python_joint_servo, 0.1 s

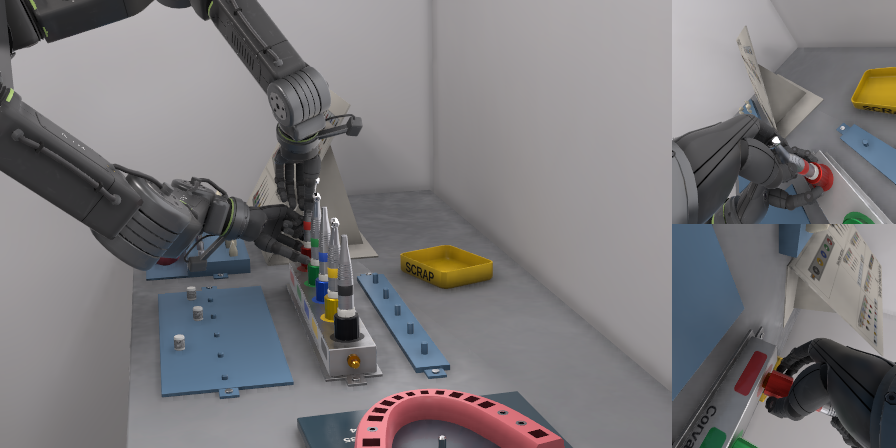R joints 48 -8 -89 71 -21 -67 15, 535 166 57, 80 -39 -46, 44 90 0, 31, tips 13 18 104, 20 61 105, 5 62 106, -8 34 55, -18 32 50. L joints 111 10 -140 86 98 -80 151, 539 166 136, 0 0 -100, -8 -100 0, 8, tips 13 -30 104, 17 -53 105, 4 -49 105, -11 -46 102, -23 -48 92. Torso joints 809. Base. Camera 329 -1433 514, 15 96 -25, 99 -16 -3
right.servo_j([0.835, -0.146, -1.558, 1.244, -0.372, -1.168, 0.262])
right.gripper.move(0.031)
right.move_thumb(0.013, 0.018, 0.104)
right.move_index(0.020, 0.061, 0.105)
right.move_middle(0.005, 0.062, 0.106)
right.move_ring(-0.008, 0.034, 0.055)
right.move_little(-0.018, 0.032, 0.050)
left.servo_j([1.937, 0.175, -2.439, 1.510, 1.717, -1.405, 2.633])
left.gripper.move(0.008)
left.move_thumb(0.013, -0.030, 0.104)
left.move_index(0.017, -0.053, 0.105)
left.move_middle(0.004, -0.049, 0.105)
left.move_ring(-0.011, -0.046, 0.102)
left.move_little(-0.023, -0.048, 0.092)
torso.move(0.809)
base.move(0.000, 0.000, 0.000)

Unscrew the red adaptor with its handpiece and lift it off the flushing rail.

right.servo_j([0.830, -0.160, -1.554, 1.228, -0.378, -1.188, 0.269])
right.gripper.move(0.029)
right.move_thumb(0.013, 0.020, 0.104)
right.move_index(0.020, 0.063, 0.105)
right.move_middle(0.005, 0.061, 0.105)
left.servo_j([1.939, 0.135, -2.471, 1.447, 1.821, -1.416, 2.669])
left.gripper.move(0.000)
left.move_thumb(0.015, -0.048, 0.096)
left.move_index(0.017, -0.040, 0.100)
left.move_middle(0.004, -0.044, 0.103)
